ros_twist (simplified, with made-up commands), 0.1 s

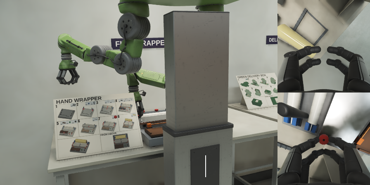R 342 135 113, 0 -1 -100, -92 -39 1, 19, tips 19 -17 146, 18 18 147, -18 5 142, -18 -5 142. L 497 492 311, 0 0 -100, -57 82 0, 14, tips 18 15 131, 18 -15 131, -18 -15 130, -18 15 131. Base. Camera -934 522 462, 94 -31 -15, -32 -95 -4

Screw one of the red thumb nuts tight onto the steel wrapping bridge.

right_twist: {linear: {x: 0.035, y: 0.001, z: 0.000}, angular: {x: -0.02, y: 0.03, z: -2.04}}
right_gripper: {position: 0.005}
right_thumb: {thumb_x: 0.000, thumb_y: 0.000, thumb_z: 0.000}
right_index: {index_x: 0.000, index_y: 0.000, index_z: 0.000}
right_middle: {middle_x: 0.000, middle_y: 0.000, middle_z: 0.000}
right_ring: {ring_x: 0.000, ring_y: 0.000, ring_z: 0.000}
left_twist: {linear: {x: 0.000, y: 0.000, z: 0.000}, angular: {x: 0.00, y: 0.00, z: 0.00}}
left_gripper: {position: 0.014}
left_thumb: {thumb_x: 0.000, thumb_y: 0.000, thumb_z: 0.000}
left_index: {index_x: 0.000, index_y: 0.000, index_z: 0.000}
left_middle: {middle_x: 0.000, middle_y: 0.000, middle_z: 0.000}
left_ring: {ring_x: 0.000, ring_y: 0.000, ring_z: 0.000}
cmd_vel: {linear: {x: 0.000, y: 0.000}, angular: {z: 0.00}}
